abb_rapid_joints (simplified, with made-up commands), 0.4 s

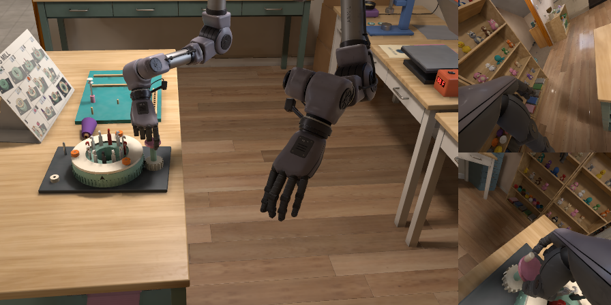R joints -5 0 100 31 -74 -58, 395 -183 110, -1 0 -100, 57 82 -1, 30, tips 14 14 124, 23 73 125, 5 45 63, -12 43 56, -28 40 51. L joints 24 25 91 24 -78 0, 592 424 327, 0 0 -100, -100 0 0, 96, tips 15 12 123, 26 -105 124, 5 -106 125, -16 -106 122, -40 -102 103. Torso joints 787. Base. Camera 1295 816 947, -66 -51 -55, -62 78 3
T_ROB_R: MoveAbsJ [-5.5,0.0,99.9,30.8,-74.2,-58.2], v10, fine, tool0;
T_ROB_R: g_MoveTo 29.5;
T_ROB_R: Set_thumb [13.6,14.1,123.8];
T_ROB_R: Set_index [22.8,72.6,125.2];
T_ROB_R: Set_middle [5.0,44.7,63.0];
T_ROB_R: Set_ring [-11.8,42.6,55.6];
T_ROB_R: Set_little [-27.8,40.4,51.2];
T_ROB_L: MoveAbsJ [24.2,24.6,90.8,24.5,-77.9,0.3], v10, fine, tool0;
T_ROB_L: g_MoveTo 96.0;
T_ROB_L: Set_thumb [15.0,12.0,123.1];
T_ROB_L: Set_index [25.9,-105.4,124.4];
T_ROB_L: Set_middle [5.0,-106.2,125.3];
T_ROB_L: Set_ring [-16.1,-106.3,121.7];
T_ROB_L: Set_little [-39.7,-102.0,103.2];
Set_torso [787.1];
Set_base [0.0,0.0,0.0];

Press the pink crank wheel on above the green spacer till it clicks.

T_ROB_R: MoveAbsJ [-5.2,0.1,97.7,31.0,-72.5,-59.2], v40, fine, tool0;
T_ROB_R: g_MoveTo 5.5;
T_ROB_R: Set_thumb [18.2,51.4,113.2];
T_ROB_R: Set_index [19.9,37.6,111.6];
T_ROB_R: Set_ring [-11.6,42.6,55.6];
T_ROB_R: Set_little [-27.6,40.5,51.2];
T_ROB_L: MoveAbsJ [24.3,24.6,90.8,24.5,-78.0,0.3], v10, fine, tool0;
T_ROB_L: Set_thumb [15.0,11.9,123.1];
